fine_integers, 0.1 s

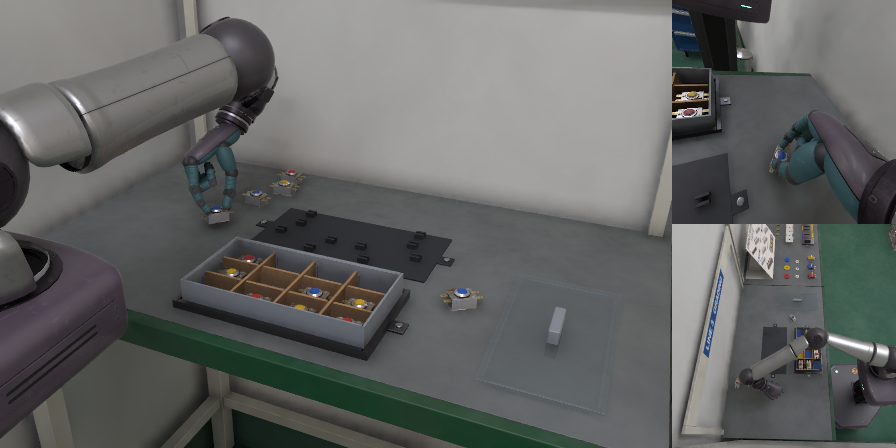R 564 60 41, -23 -26 -94, -75 66 0, 9, tips 15 29 124, 16 64 125, 6 44 64, -10 41 57, -21 40 52. Camera -325 -510 501, 84 33 -43, 37 -93 0
56404,6017,4059,11533,-25654,2042,939,1547,2943,12390,1563,6361,12490,636,4402,6444,-952,4088,5739,-2126,4026,5248

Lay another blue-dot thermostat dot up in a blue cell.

53836,4555,7862,9862,-26290,1610,0,1546,3396,12289,1613,5865,12390,634,4495,6277,-1057,4238,5638,-2110,4133,5133
